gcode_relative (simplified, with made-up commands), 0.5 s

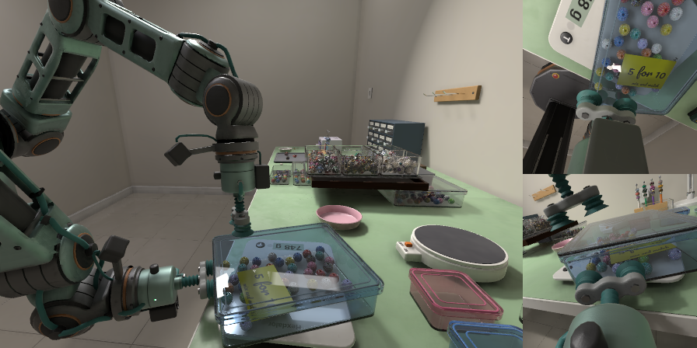R 600 25 36, 94 35 0, 35 -94 -1, 0. L 634 61 102, 4 -12 -99, 33 -94 12, 0. Camera 712 -272 281, -13 96 -26, 99 12 -2

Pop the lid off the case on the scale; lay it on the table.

T1 G91 G1 X-0.1 Y0.0 Z0.0
T2 G91 G1 X27.9 Y-41.3 Z-13.3 A7.4 B2.7 C0.2 S0.0
